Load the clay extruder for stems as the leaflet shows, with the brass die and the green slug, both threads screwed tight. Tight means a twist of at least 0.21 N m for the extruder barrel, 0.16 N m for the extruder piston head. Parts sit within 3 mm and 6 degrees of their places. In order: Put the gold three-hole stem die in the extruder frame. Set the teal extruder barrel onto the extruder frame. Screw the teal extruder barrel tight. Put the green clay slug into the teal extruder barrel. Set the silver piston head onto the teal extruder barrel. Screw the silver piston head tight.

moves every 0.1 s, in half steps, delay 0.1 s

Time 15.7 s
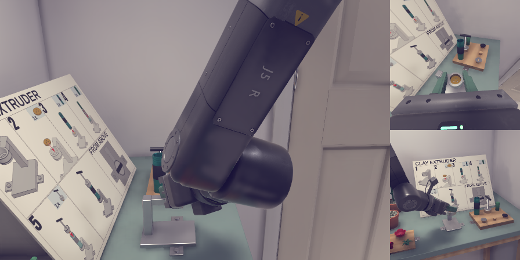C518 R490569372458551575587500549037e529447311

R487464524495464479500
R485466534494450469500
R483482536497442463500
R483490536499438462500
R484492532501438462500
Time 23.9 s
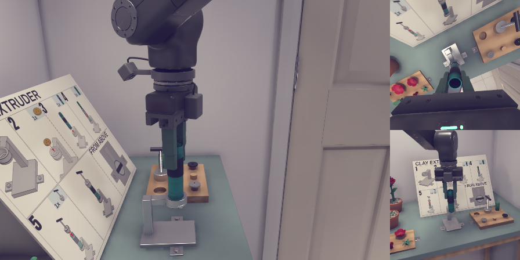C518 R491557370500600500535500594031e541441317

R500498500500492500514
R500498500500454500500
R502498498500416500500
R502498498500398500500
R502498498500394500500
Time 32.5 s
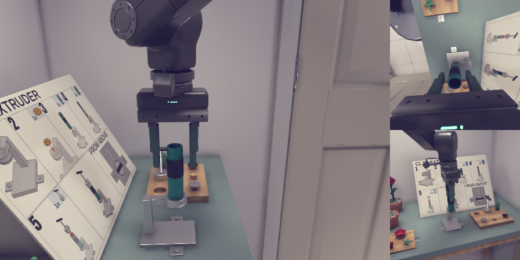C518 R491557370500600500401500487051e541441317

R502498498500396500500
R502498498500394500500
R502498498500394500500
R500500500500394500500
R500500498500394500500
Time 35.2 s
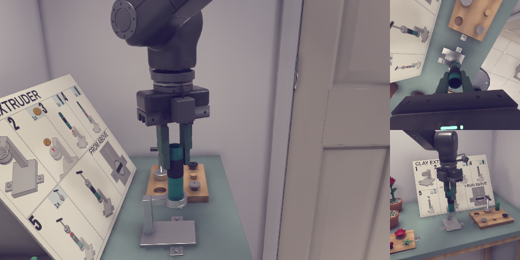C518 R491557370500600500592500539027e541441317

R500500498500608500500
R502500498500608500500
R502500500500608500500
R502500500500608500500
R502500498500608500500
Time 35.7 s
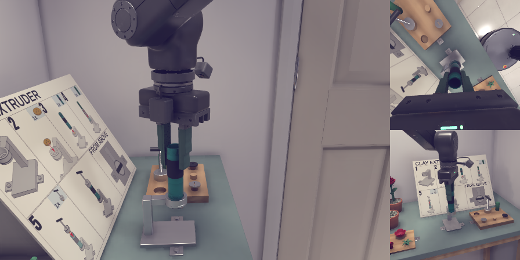C518 R491557370500600500581500441027e541441317

R502500498500608498500
R502500498500610498500
R502500498500610500500
R502500498500608500500
R502500498500608500500
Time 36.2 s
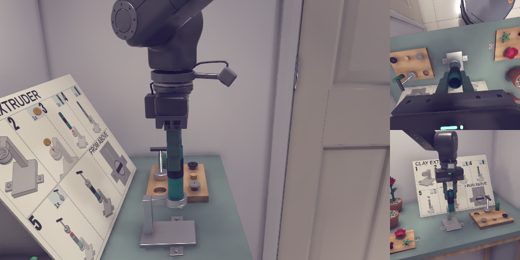C518 R491557370500600500489500401027e541441317

R502500498500608500500
R502500498500608500500
R502500498500608500500
R502500498498608500500
R502500498498608500500
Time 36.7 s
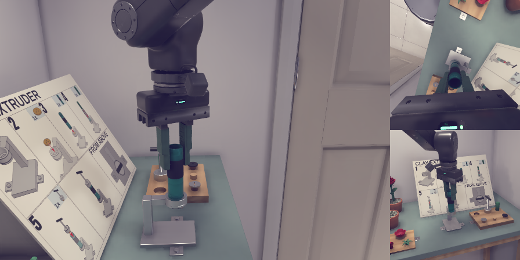C518 R491557370500600500409500459027e541441317

R502500498500608500500
R502500498500610500500
R502500498500610500500
R502500498500608500500
R500500498500608500500
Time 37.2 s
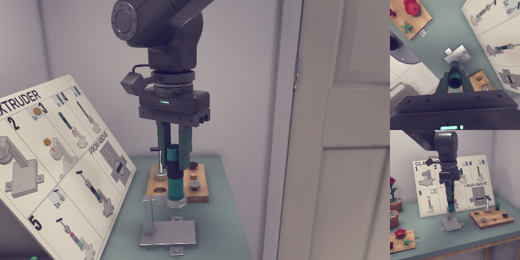C518 R491557370500600500419500558027e541441317

R500500498500608500500
R500500498500608500500
R500500498500608500500
R500500498500600500510
R500500498500562500500
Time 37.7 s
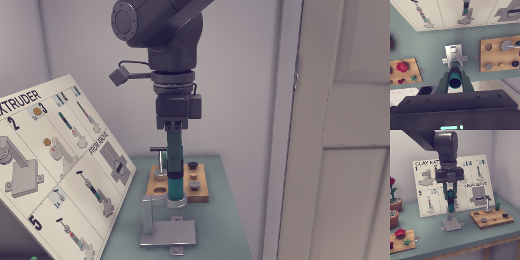C518 R491557370500600500509500600027e541441317

R502500498500522500500
hold
R502498500500492500514
R500498500500454500500
R500498500500414500500
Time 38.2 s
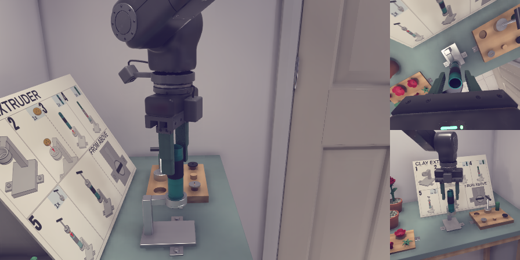C518 R491558370500600500534500594051e541441318

R502498498500398500500
R502498498500396500500
R502498498500394500500
R502498498498394500500
R502498498498394500500
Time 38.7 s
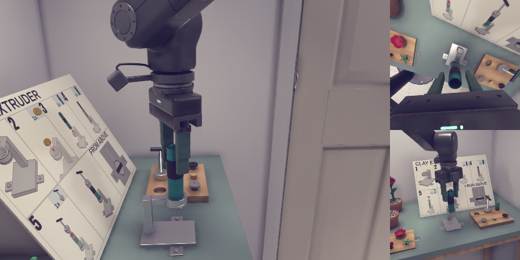C518 R491557370500600500445500584051e541441317

R502500500500394502500
R500500500500394502500
R500498498500394500500
R502498498500394500500
R502498498500396500500
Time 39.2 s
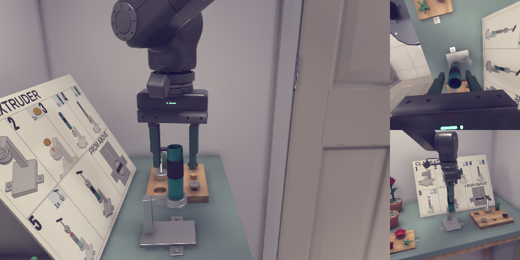C518 R491557370500600500400500497051e541441318

R502498500500396500500
R500500498500394500500
R502500498500394500500
R502498498500394500500
R502498500500394500500
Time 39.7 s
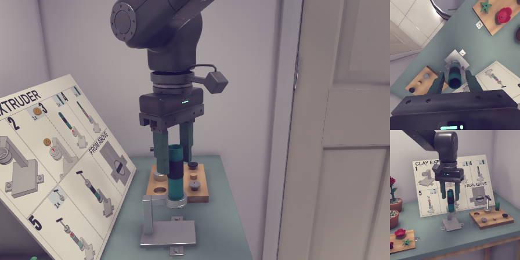C518 R491558370500600500450500414051e541441318

R500498500500394500500
R500498498500394500500
R502498498500394502500
R502500498500396502500
R502500498500396500500
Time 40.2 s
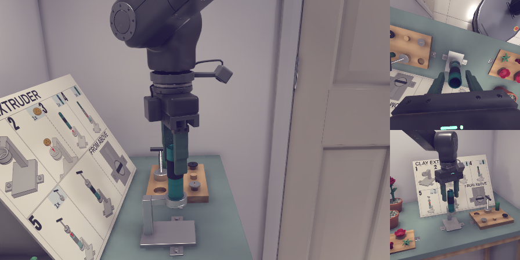C518 R491557370500600500547500412051e541441318

R502498498500394500500
R502498500500394500500
R502498500500394500500
R500498498500394500500
R500498498500394502500
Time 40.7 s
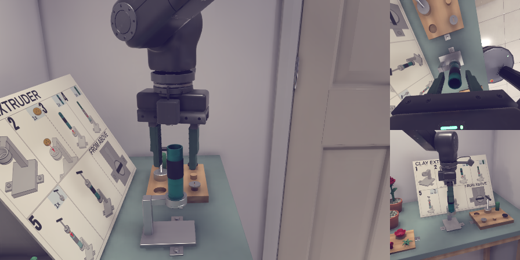C518 R491557370501600500600499494051e541441318

R502500498500400502460
R502500500500424500460
R502498500500452500460
R500498498500478500500
hold
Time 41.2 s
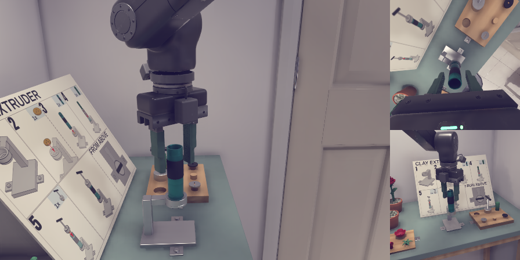C518 R491558371500600500575500566051e541441318

R502498498500500500464
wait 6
R504498499
hold
hold
R504498499500544500500
R504498499500590500500
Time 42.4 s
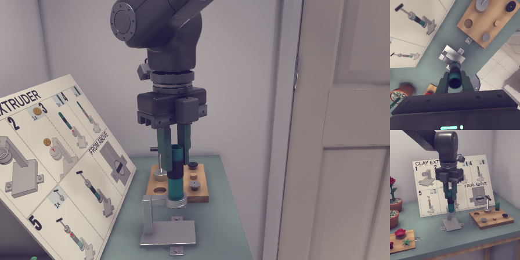C518 R491557370500600500573500568027e541441318

R504498499500606500500
R502498498500608500500
R502498498502608500500
R502498498502606500500
R504498499500606500500
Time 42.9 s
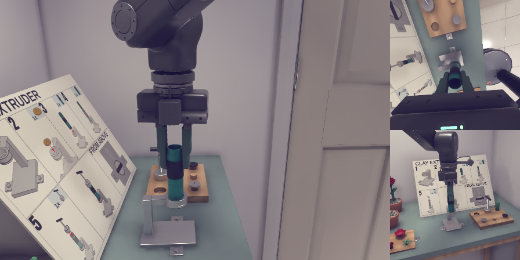C518 R491558370500600500598500480027e541441318

R504498499500606500500
R504498499500606498500
R502498498500606498500
R502498498500608498500
R502498498500606498500
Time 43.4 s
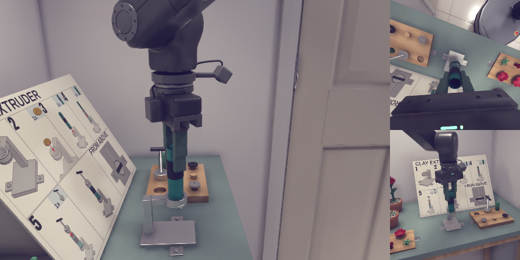C518 R491558370500600500535500406027e541441318

R502498498500606498500
R502498498500606500500
R502498498500606500500
R502498498500606500500
R504498499500606500500
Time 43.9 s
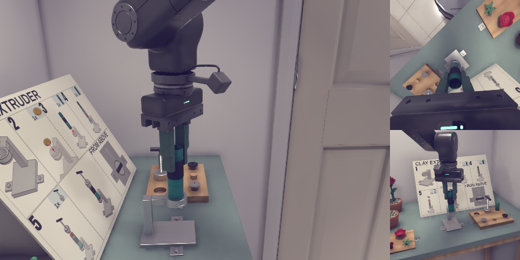C518 R491558370500600500439500421027e541441317

R504498501500606500500
R504498501500606500500
R502498498500606500500
R502498498500606500500
R504498499500606500500
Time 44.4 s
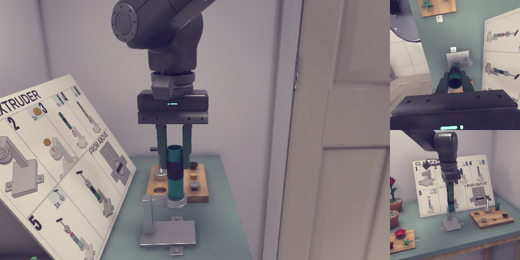C518 R491558370500600500401500511027e541441317

R504498499500606500500
R504498499500604500500
R504498499500592500500
R504498499500578500500
R504498499500574500500
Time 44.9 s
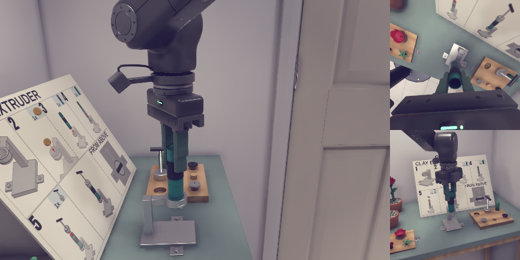C518 R491558370500600500453500588027e541441317

R504498499500574500500
R502498498500574500500
R500498500500568500500
R500498500500544500500
R502498500500518500500
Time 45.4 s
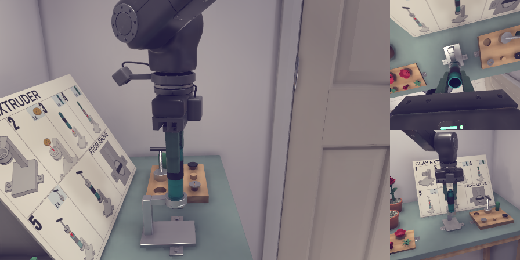C518 R491558370500600500518500598028e541441318

hold
hold
R502498498500500500513
hold
hold
hold
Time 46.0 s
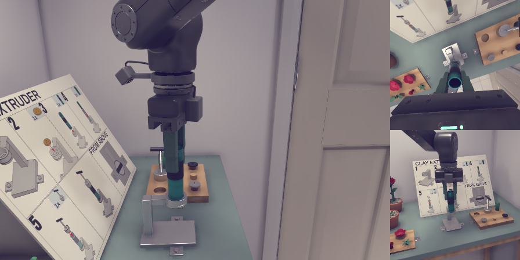C518 R491558370500600500525500597029e541441318

hold
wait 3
R502466500
R501434504500500502500
R499416524503498510500
R494418548506496519500
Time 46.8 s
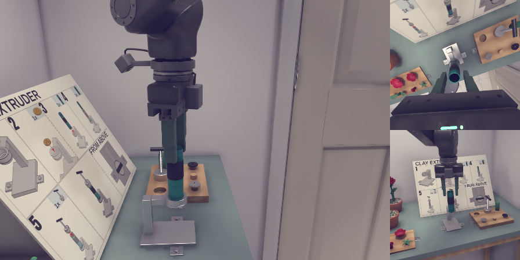C518 R491551371500600500525500597040e544439316

R492436574505496525500
R490458593506494529496
R490476604506494531500
R490486604507494535500
R491492602507492537500
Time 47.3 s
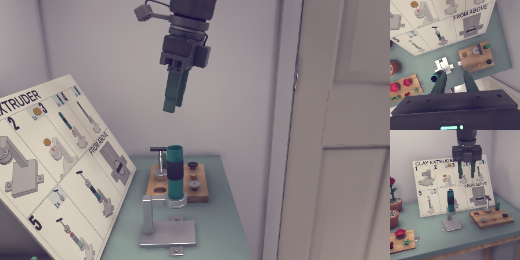C518 R489536392476597504520501598040e551437322

R489498597507492535500
R487508595507494535500
R486520591505494537500
R487536583505492537500
R488552573505492537500
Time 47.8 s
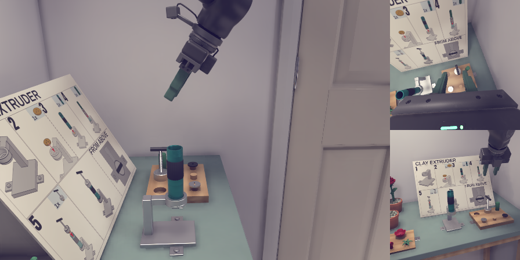C518 R485537420445583507513500599036e554446340

R487572555503494537500
R487586535501494534500
R488592515502494531500
R490588501503494527500
R493572495502496518500
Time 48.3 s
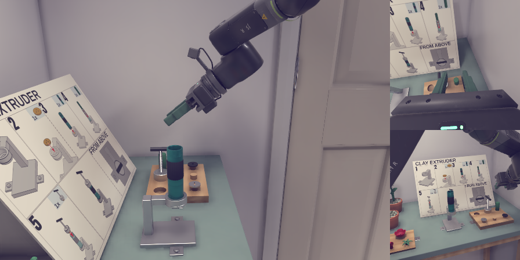C518 R482558434421561505507500600036e555465360

R495552495500498512500
R497526496
R501508496
R501498496
hold
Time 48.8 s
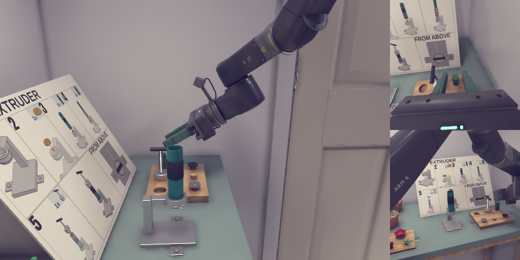C518 R481570434415553504504500600036e555474366

hold
hold
R499498496
hold
R499498496
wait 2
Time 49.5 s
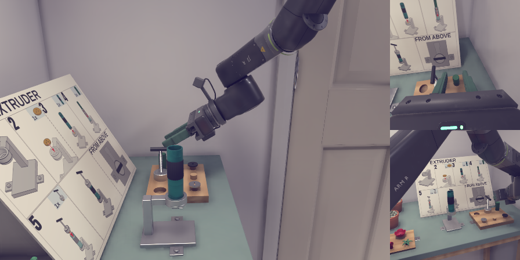C518 R480570433415553504504500600036e554474366

hold
R490514499
R482528500
R482530500
R488522498502500500479
R494518497
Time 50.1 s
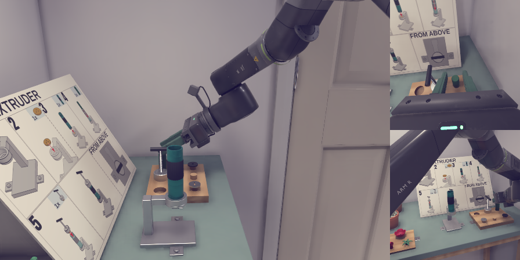C518 R477575434415553504504500600036e552478368

R498514498
R500506498
hold
hold
R500502498498500500494
hold
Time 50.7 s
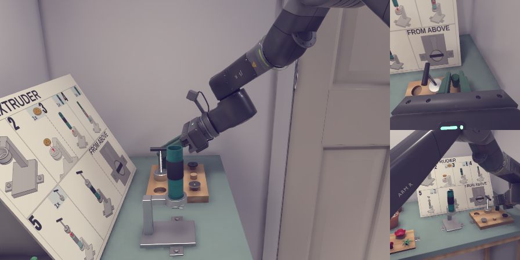C518 R476578434415553504504500600019e551481369

hold
R501480496
R501454496
R503424492
R504410482
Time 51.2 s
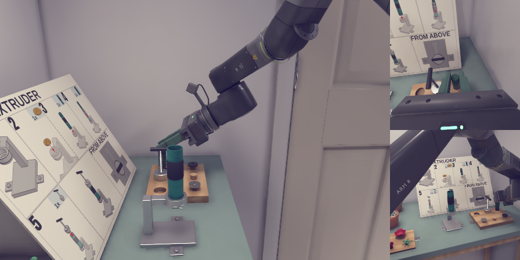C518 R476572434415553503504501600019e552478367

R507408463
R512416443500498500500
R516426427
R517438418500498500500
R518448412
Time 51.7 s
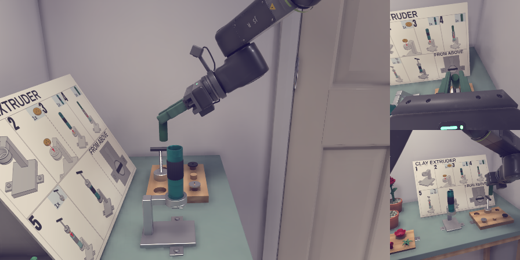C518 R479549420415553503504500600019e556457354

R519456406500496500500
R521462404
R521464402
R521466402500498500500
R521468402
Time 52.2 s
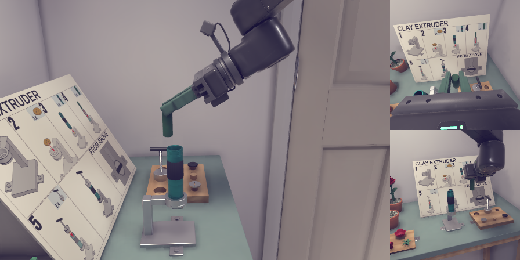C518 R485538394415553502503500600019e563440336

R519472404
R518476412500496500500
R513490433
R510502455
R505504476498500500500
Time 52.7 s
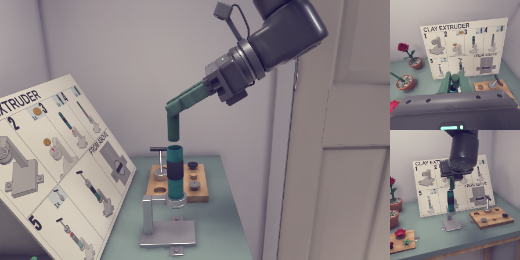C518 R489533372415553501501500600019e569430320

R503502492
hold
hold
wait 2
R500516498
R500536498
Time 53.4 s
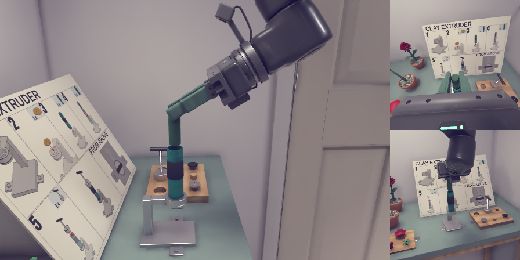C518 R489534370415553501501500600019e570429319

R500544498
R500540498502500502500
R500532498
R500526498500500500500
R500514498
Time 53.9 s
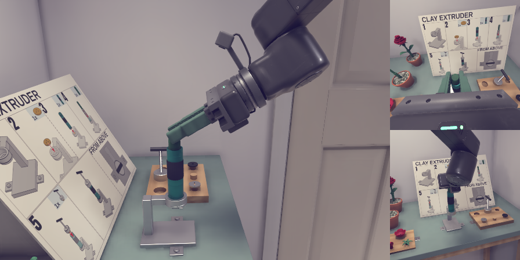C518 R489544370415552501501500600019e565434326

hold
hold
R500498498500500500513
hold
hold
hold
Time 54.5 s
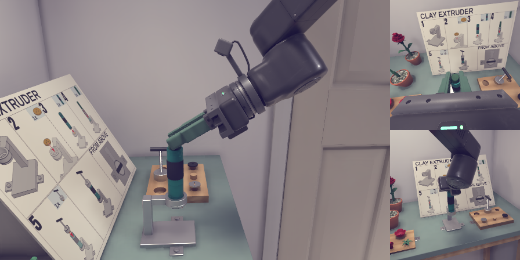C518 R489546370415553501501500600020e565435328

hold
hold
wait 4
R502500498
hold
R502498498
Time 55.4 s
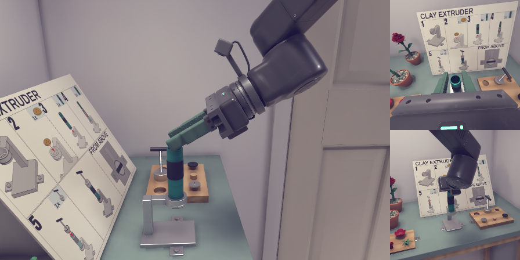C518 R489546370415552501501500600032e565435328

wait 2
R499474504518486500500
R497452510536472501500
R493456523546464500500
R487470539551458497500
R484484546553454495500
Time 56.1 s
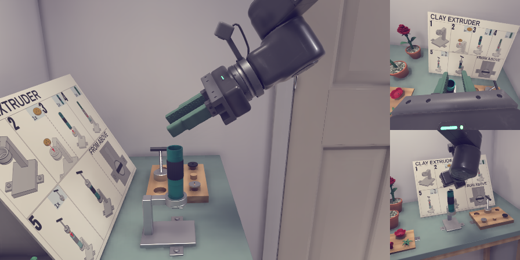C518 R488539373415553498483477596032e566433325

R484490544553454493500
R486496543553454493500
R489496541551452493500
R489500541549452492500
R489500539550452490500
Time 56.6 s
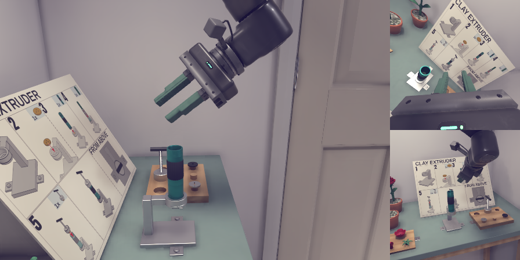C518 R484537386422562489444440557032e562437330

R491502537550450490500
R489500539548450490500
R489504541546450488500
R491506539546448488500
R493508539544446486500
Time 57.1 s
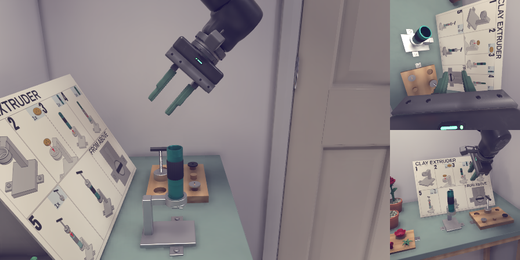C518 R481537398436575486425434493032e556443336

R490508541542446485500
R490512543541446483500
R492518543541446481500
R492524541537444481500
R493530539533442478500
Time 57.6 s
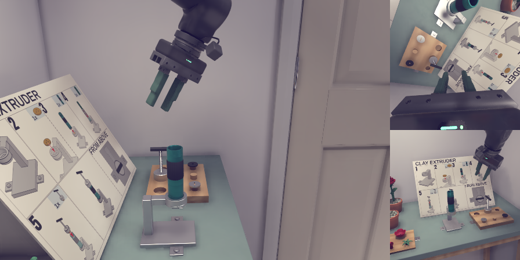C518 R479541410456589490437461432032e547451341

R496540534532442474500
R499550526528442471500
R502558516522442469500
R505562509516446468500
R508556503510458473500
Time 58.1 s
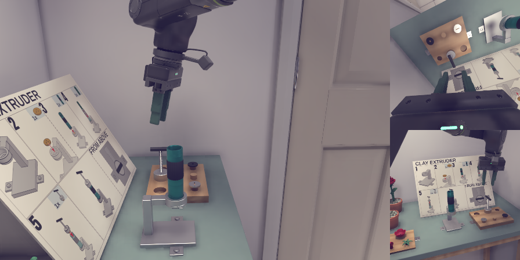C518 R478554419484599497481494402032e535466346

R506544499505472480500
R504524497503486490500
hold
R500498498500500500500
hold
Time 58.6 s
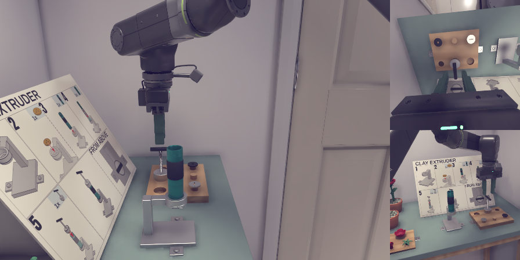C518 R479564420500600500505500400032e529473347

hold
R500516498
R500534498
R500538498
R500530498500502500468
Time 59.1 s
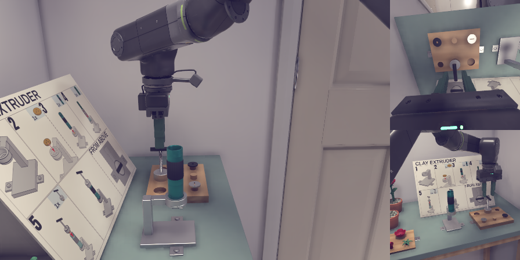C518 R479568420500600500504500400032e528476348

R502522498
R502516498
R502508498
R500502498
hold
